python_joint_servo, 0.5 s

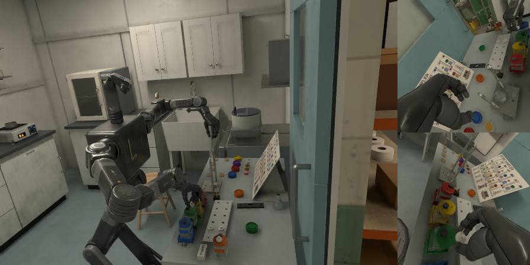R joints 76 48 -100 127 54 -46 27, 332 -58 137, 0 0 -100, 45 89 0, 19, tips 15 29 125, 24 63 126, 7 62 126, -10 41 60, -21 40 55. L joints 69 99 -63 112 113 -62 -29, 351 416 303, 0 0 -100, -77 64 0, 27, tips 15 -26 125, 24 -67 125, 6 -68 125, -10 -40 66, -21 -39 60. Torso joints 369. Base. Camera 704 -1139 867, -25 91 -32, 97 23 -10
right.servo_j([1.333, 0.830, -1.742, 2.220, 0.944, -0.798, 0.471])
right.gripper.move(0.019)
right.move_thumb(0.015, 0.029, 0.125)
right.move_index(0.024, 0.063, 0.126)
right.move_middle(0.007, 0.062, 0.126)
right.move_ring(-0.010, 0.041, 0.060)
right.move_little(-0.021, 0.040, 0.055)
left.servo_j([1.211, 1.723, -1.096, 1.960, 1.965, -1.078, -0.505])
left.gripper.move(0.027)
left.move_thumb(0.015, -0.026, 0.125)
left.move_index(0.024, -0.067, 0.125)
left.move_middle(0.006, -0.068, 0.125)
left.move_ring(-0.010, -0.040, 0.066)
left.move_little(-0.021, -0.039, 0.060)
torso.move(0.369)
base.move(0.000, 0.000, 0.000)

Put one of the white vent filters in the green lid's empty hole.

right.servo_j([1.309, 0.812, -1.742, 2.226, 0.904, -0.806, 0.500])
right.gripper.move(0.004)
right.move_thumb(0.015, 0.034, 0.123)
right.move_index(0.023, 0.060, 0.124)
right.move_middle(0.006, 0.058, 0.125)
right.move_little(-0.021, 0.040, 0.054)
